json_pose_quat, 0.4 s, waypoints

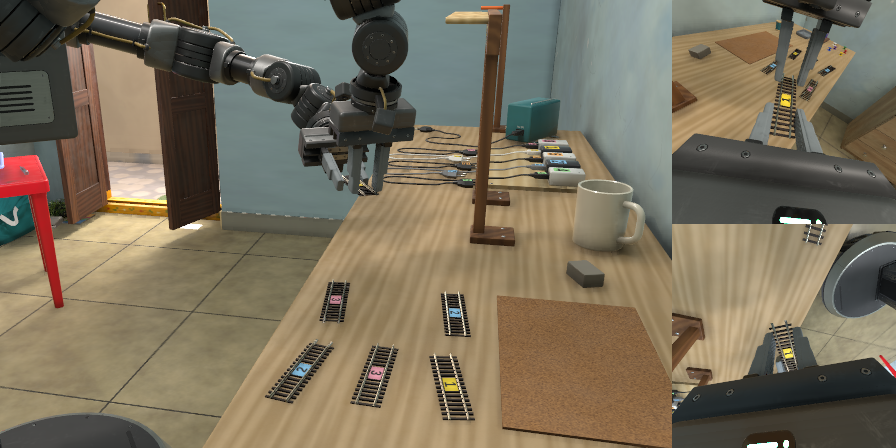R 492 -383 117, 4 22 -97, -99 17 0, 26. L 507 -313 101, -17 -91 -38, -98 19 0, 29. Camera 24 -1162 376, 45 83 -33, 88 -47 0
{"right": {"position": [0.492, -0.383, 0.117], "rotation": [0.087, -0.639, 0.761, 0.073], "gripper": 0.026}, "left": {"position": [0.507, -0.313, 0.101], "rotation": [0.430, 0.530, -0.639, 0.354], "gripper": 0.029}}

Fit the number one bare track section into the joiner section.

{"right": {"position": [0.490, -0.395, 0.124], "rotation": [0.089, -0.638, 0.762, 0.073]}, "left": {"position": [0.506, -0.313, 0.101], "rotation": [0.430, 0.528, -0.640, 0.355], "gripper": 0.000}}
